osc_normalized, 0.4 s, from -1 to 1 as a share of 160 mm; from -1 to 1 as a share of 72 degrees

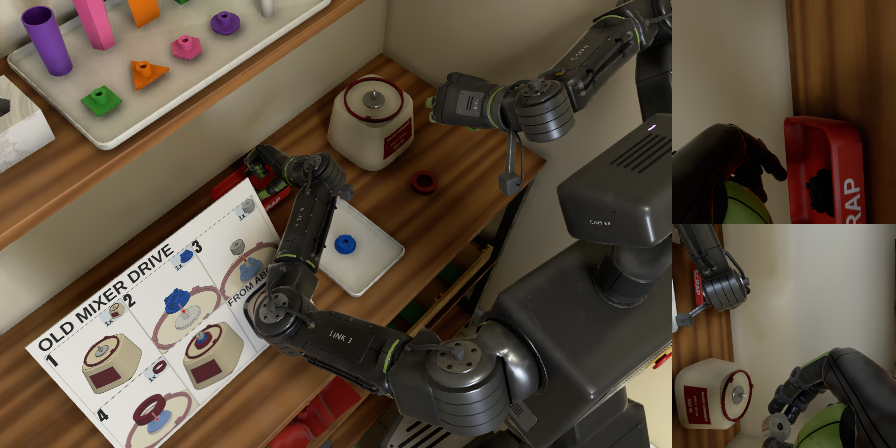R 393 -50 354, 44 -47 -76, 74 67 1, 17, tips 14 30 124, 24 62 125, 6 61 125, -10 43 56, -22 42 51. L 666 200 49, 31 67 -68, -91 41 -1, 31, tips 15 -16 124, 14 -78 125, 6 -44 69, -10 -42 60, -22 -41 54. Base. Camera -97 528 1144, 45 -32 -84, -56 -83 1

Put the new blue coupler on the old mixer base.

[0.000, 0.000, 0.000, 0.000, 0.000, 0.000, 0.96, 0.000, 0.000, 0.000, 0.000, 0.000, 0.000, 0.000, 0.000, 0.000, 0.000, 0.000, 0.000, 0.000, 0.000, 0.000, -0.354, -0.163, 0.127, -0.014, 0.009, -0.241, 0.34, 0.000, 0.000, 0.000, 0.000, 0.000, 0.000, 0.000, 0.003, 0.024, 0.001, 0.006, 0.015, 0.001, 0.005, 0.019, 0.000, 0.000, 0.000]
